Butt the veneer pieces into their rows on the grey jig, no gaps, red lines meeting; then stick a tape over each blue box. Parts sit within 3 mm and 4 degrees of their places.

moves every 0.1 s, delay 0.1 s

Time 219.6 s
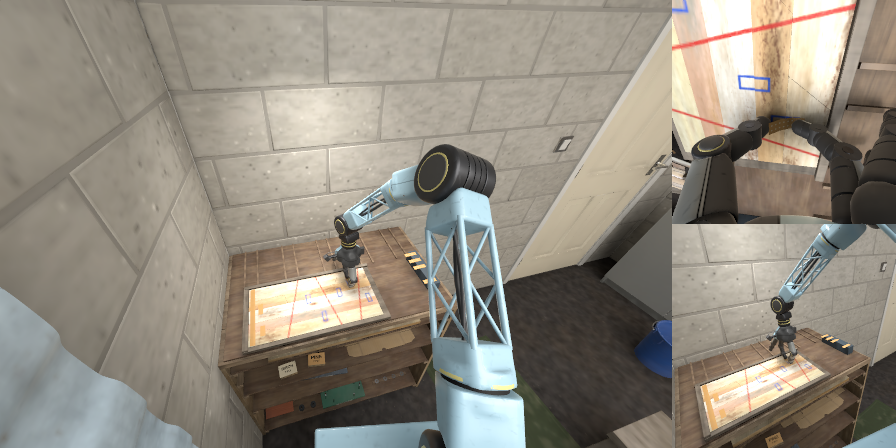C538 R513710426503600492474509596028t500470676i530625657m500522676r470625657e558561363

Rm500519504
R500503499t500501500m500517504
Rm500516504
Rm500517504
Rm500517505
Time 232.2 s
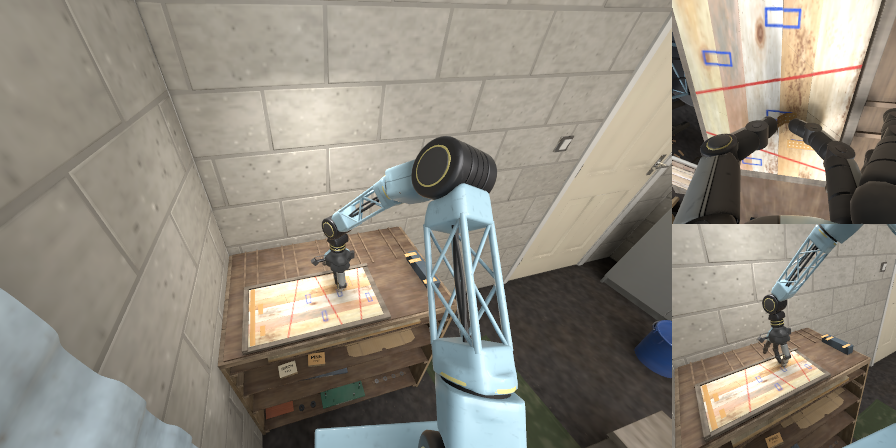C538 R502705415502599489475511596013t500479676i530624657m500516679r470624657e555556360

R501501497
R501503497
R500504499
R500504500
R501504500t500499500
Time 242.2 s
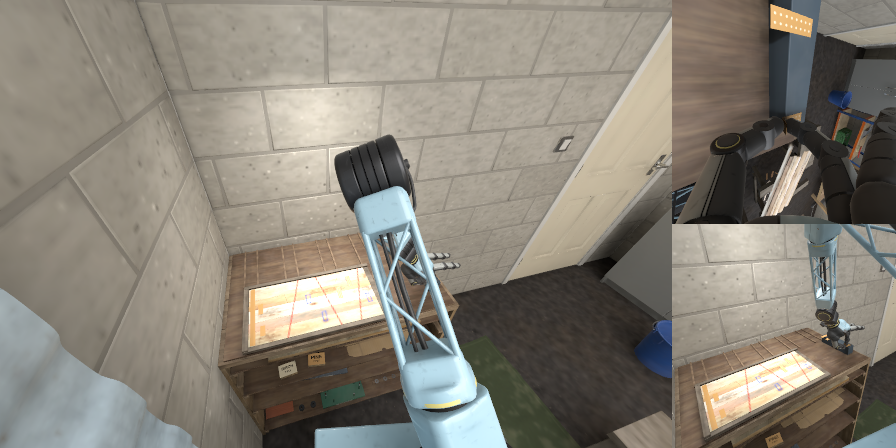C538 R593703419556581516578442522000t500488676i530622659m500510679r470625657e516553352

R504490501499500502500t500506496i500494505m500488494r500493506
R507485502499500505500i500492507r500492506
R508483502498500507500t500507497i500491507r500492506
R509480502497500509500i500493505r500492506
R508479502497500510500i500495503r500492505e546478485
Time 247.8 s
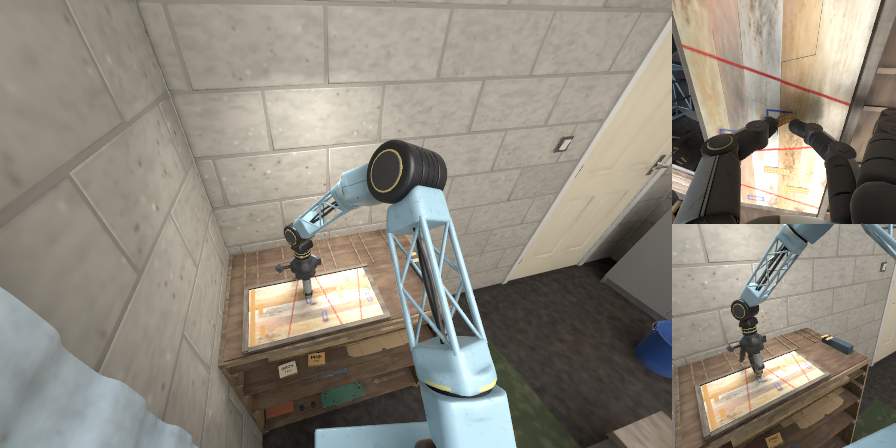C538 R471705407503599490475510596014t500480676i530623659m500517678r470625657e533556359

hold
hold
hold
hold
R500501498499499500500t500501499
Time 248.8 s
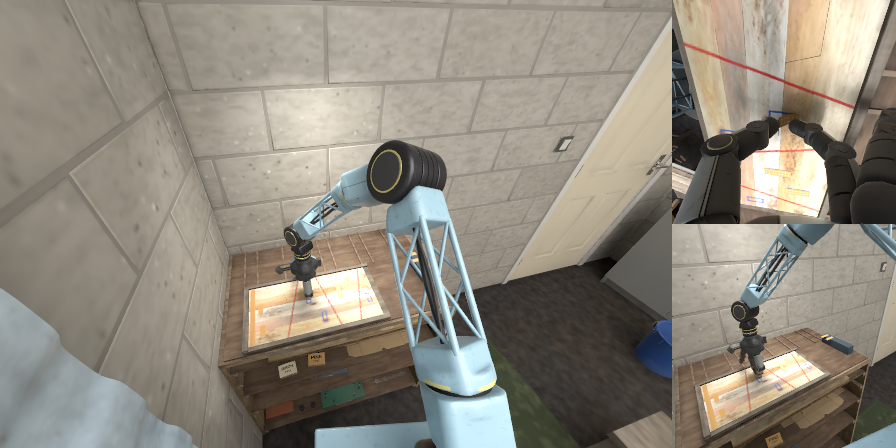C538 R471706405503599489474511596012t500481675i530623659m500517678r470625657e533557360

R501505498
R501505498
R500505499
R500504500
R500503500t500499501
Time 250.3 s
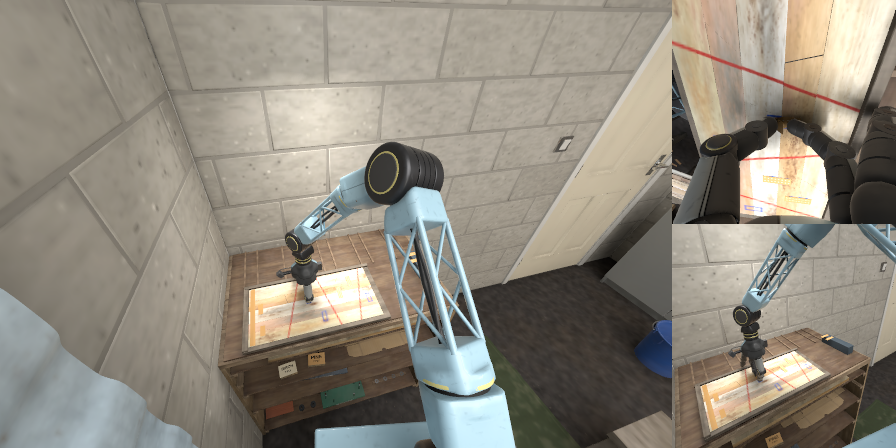C538 R471710405502600492474509596011t500479676i530619662m500514676r470623659e532558360

Rt500496500i500505496m500508501r500503497
Rt500496500m500507502
Rt500496500m500506502r500505496
Ri500502498m500507503
Rm500508503r500503497
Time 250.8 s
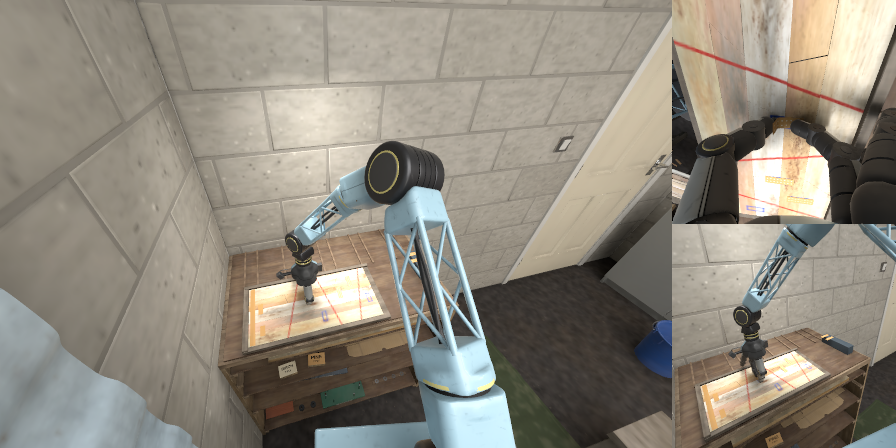C538 R471710404502600492474509596020t500475676i530623658m500519676r470622660e532557360

Rt500497501m500510504
R500503498t500493501m500515504
R501503496t500493500m500517504
R501503495t500494500m500518504
R501503495m500519504
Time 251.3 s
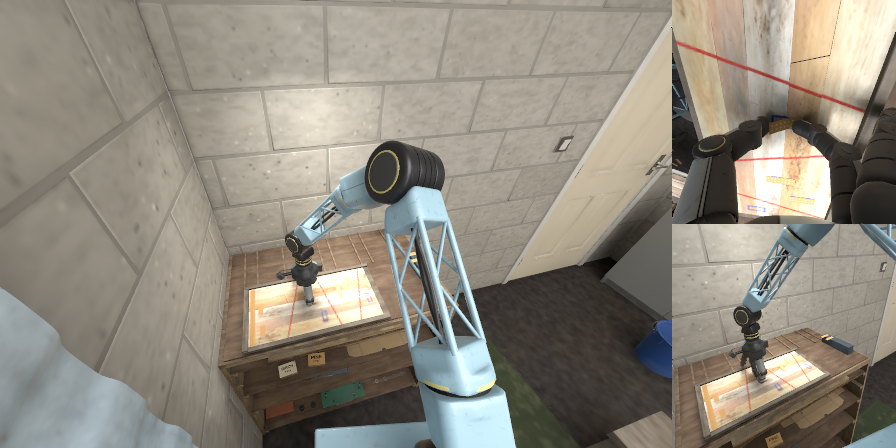C538 R471710403502600492474509596027t500471676i530623659m500521676r470625657e532557359

Rt500499500m500518504
Rt500502500m500516504
Rm500516504
hold
R500503500t500499500m500519504
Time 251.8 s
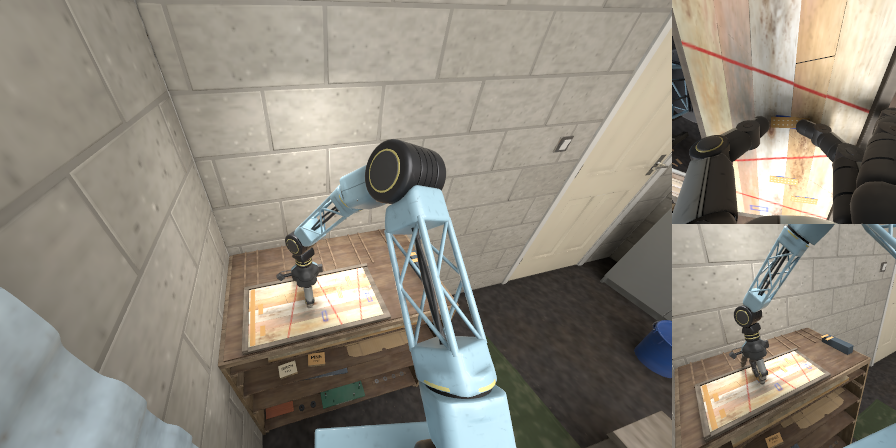C538 R472709402502600492474509596035t500468676i530623659m500527677r470625657e532556359

R500499500500501500500t500496500m500523504
R501494498501501500500m500524504
R504493487501501500500m500519502
R507494475t500498500m500502500
R508497472m500488498e504487489
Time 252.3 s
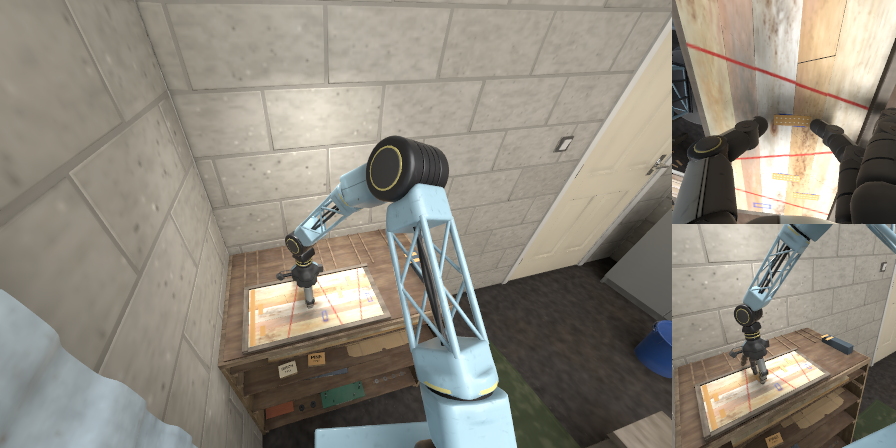C538 R473708400502600493475507597060t500465676i530623659m500549681r470625657e532553356

R506501477m500485498
R504505487m500488498
R501506495
R499506502
R499506506
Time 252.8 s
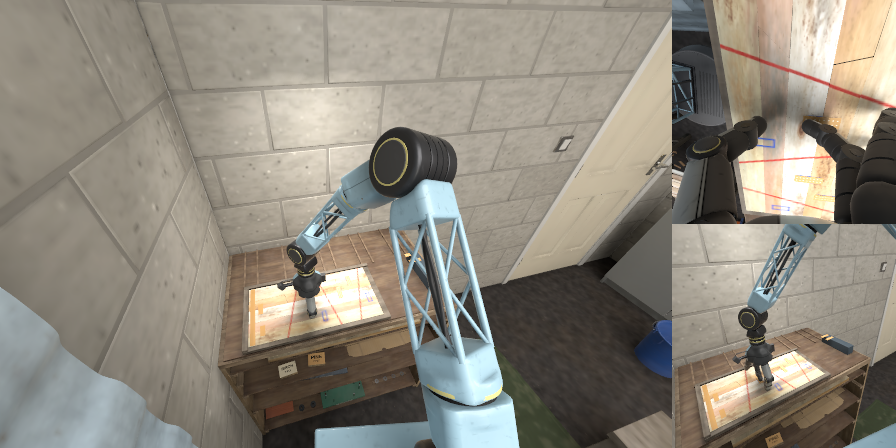C538 R475708390502600493475507597047t500464676i530623659m500535678r470625657e532549353

R498504508
R498503510
R498502511m500505502
R498502512m500507502
R497502512m500509503
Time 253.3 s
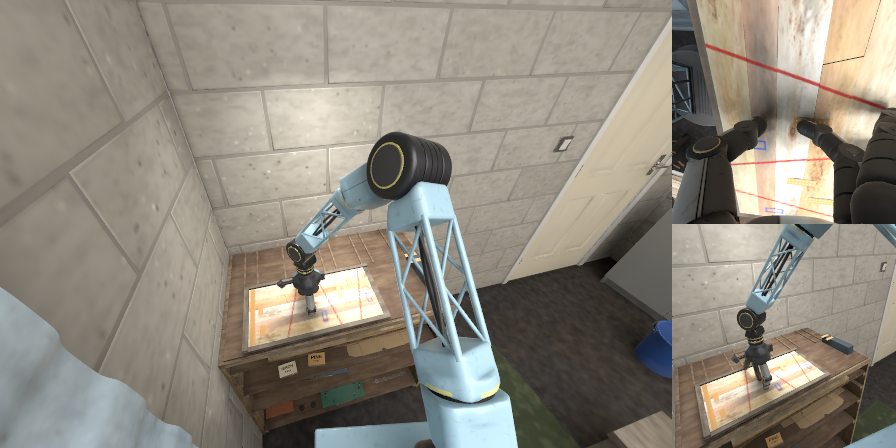C538 R474709394502600493475507597040t500464676i530623659m500528676r470625657e532552355

R497501511m500510503
R498498508502500501500m500511503
R499494504505500501500m500511503
R500490502504500501500m500509502
R501487500502500501500m500499499
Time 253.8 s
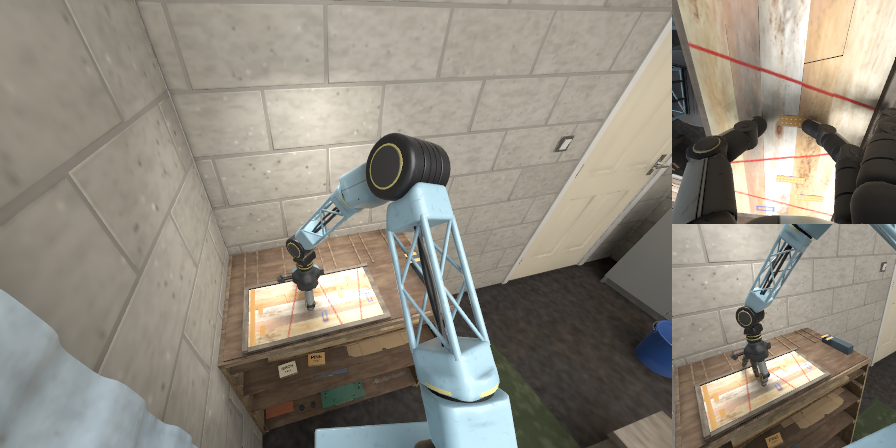C538 R473708399501600496475504597049t500464676i530623659m500537679r470625657e531551355

R509482504502503501500m500495499
R518476508503507500500m500495499
R534475514505514500500m500497499e518477480
R548480520508519501500e519477478
R558488524509523501500e514479480
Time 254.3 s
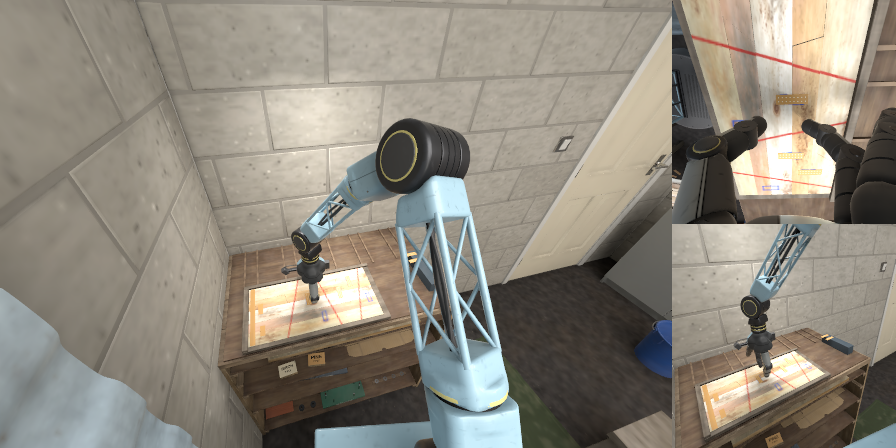C538 R480698402500600502485498599047t500464676i530623659m500534678r470625657e536543348

R559495524510524500500e505484484
R559500525510524498500e497489487
R560501526510524497500e491493490
R560500526510524496500e485496493
R559500526510524495500e480500497
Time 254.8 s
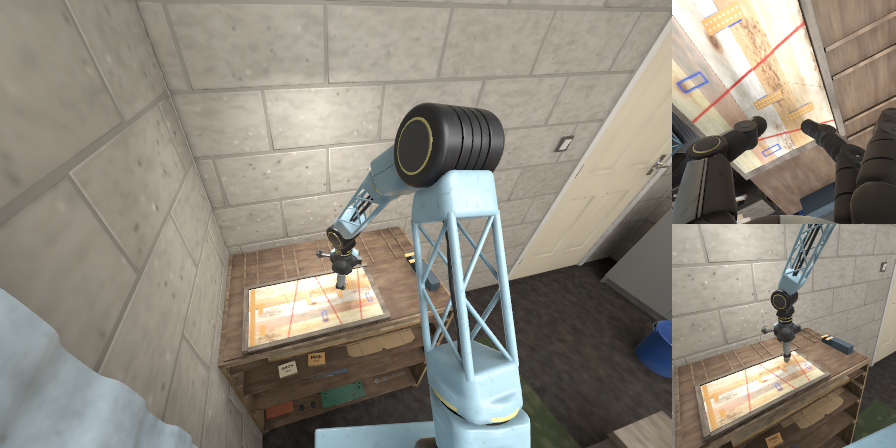C538 R511695416505598519528481594046t500464676i530623659m500534678r470625657e539535340

R559500526510524494500
R559501526509525493500
R559501527508525492500
R559501528508524492500
R559500528508524491500e475522517
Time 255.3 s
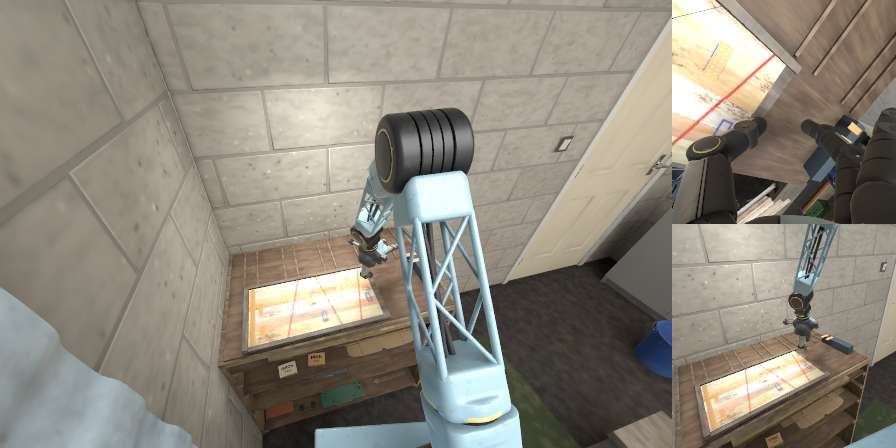C538 R543695429524593527563464569046t500464676i530623659m500534678r470625657e529538341

R559501527507524490500e478527522
R557503527505523489500e481531526
R553504526504522490500e485534528
R542503521504518492500e490530523
R529502514503512494500e493523516
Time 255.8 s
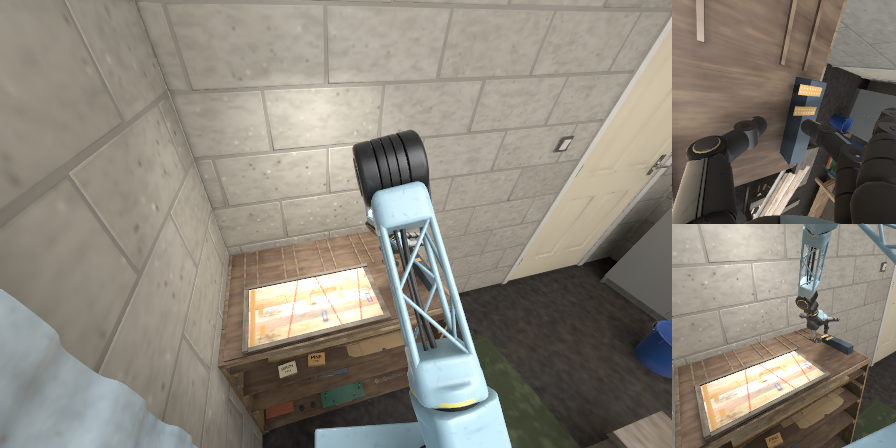C538 R574696443548585521578447534046t500464676i530623659m500534678r470625657e522552353

R514501507501506496500e495514509
R504501503e496506504
Re497502501
hold
R500501499t500501500i500502498m500499500
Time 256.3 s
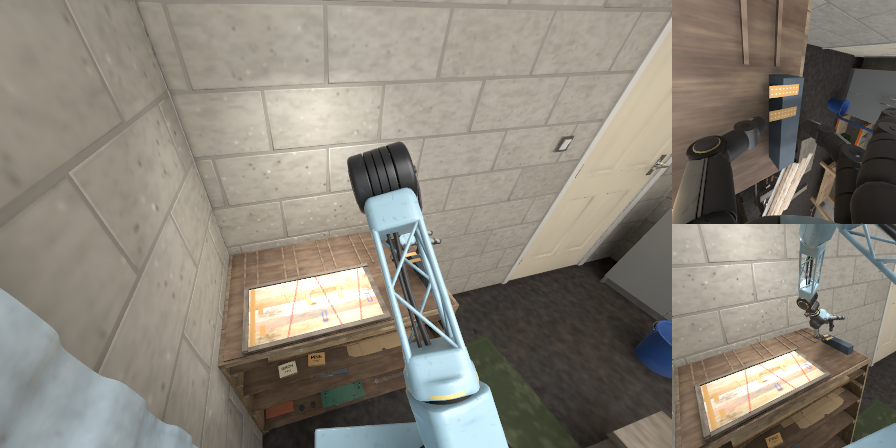C538 R582696447555582516579443523046t500464676i530623659m500534678r470625657e521558357

R502507500500500499500t500505500m500496500
R505515501500501498500m500495500
R506519502t500505500m500495500
R506516502t500505500m500495500
R506509502t500505500m500495500
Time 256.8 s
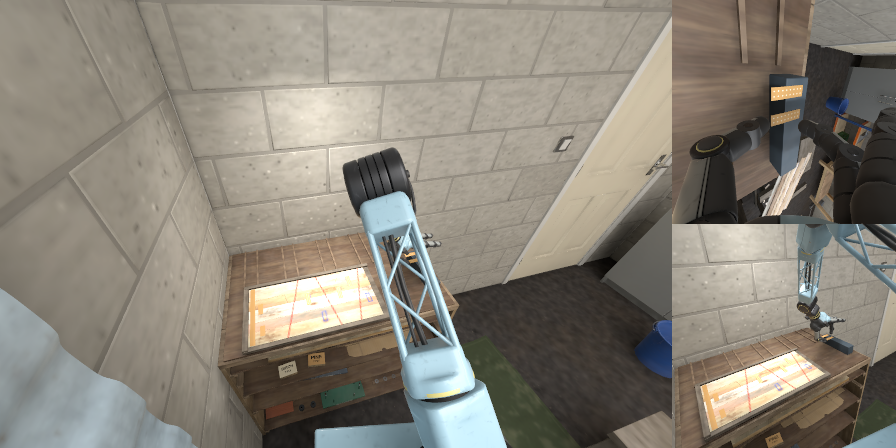C538 R584701447557581516578441523037t500469676i530622659m500529678r470625657e519562360

R505504502t500505500m500495500
R503501501t500505500m500495500
R502499500t500505500m500495500
R501498499t500505500m500495500
R500498500t500505500m500495500
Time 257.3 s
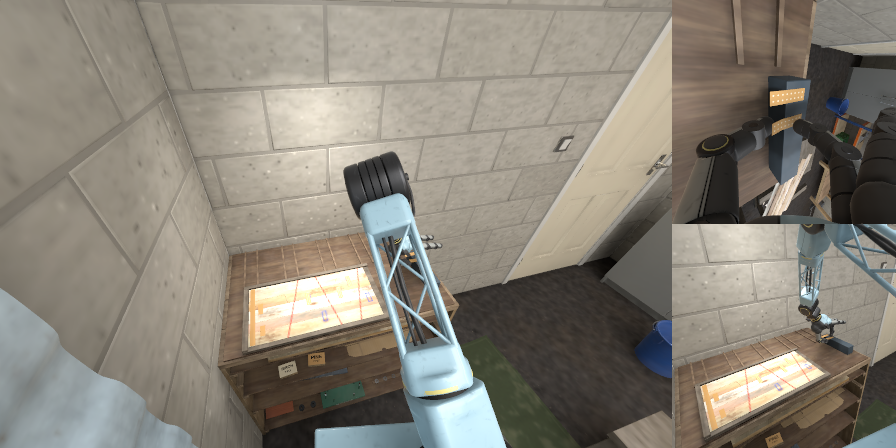C538 R586704448557581516578441523023t500476676i530622659m500522678r470625657e520564362

R499498500t500505500m500495500
R499498500t500505500m500495500
R498499499t500505500m500495500
R498499499t500505500m500495500
R498499499t500505500m500495500
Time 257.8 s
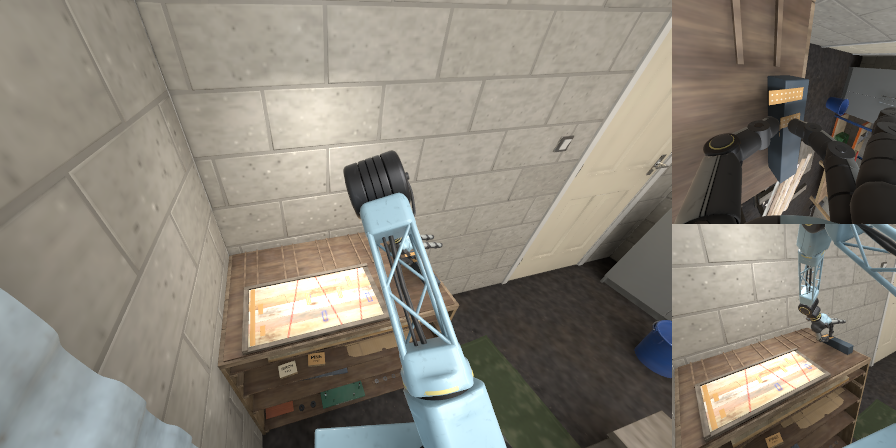C538 R585703448557581516578441523008t500483676i530622659m500515678r470625657e519563361

Rt500505500m500495500
R499500500t500505500m500495500
Rt500501499m500498499
Rt500503498i500501499m500494497r500497503
Rt500506497i500497502m500491495r500493506
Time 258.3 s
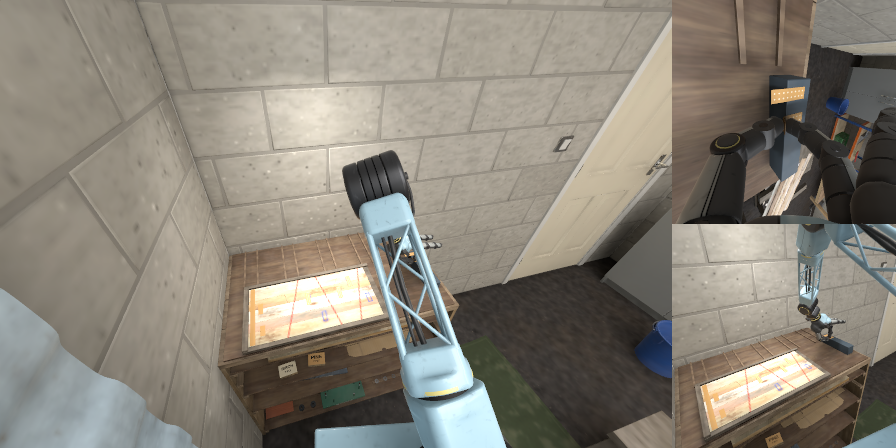C538 R585703447557581516578441523000t500488676i530622659m500509678r470625657e519563361

R501496500500500501500t500507497i500493506m500490495r500493506
R503491500500500502500i500492506m500490496r500492506
R506486501499500504500i500494504r500492506
R508483502498500507500i500495503r500492506
R509480503497500509500i500493504r500492505e544478493
